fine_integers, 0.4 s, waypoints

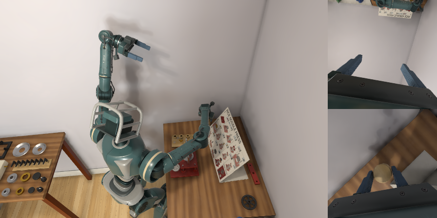R 682 -185 870, 34 6 -94, 18 -98 0, 51. L 346 19 1596, 33 -86 -39, 91 40 -10, 110. Base. Camera -308 -702 2212, 48 48 -73, 61 -78 -10
68217,-18541,86965,-30505,-2685,-5356,5087,34621,1861,159607,10771,17658,-8405,11000,0,0,0

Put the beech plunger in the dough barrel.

68222,-18545,87464,-30500,-2684,-5364,3699,34622,1855,159605,10773,17658,-8401,11000,-1,-6,-2
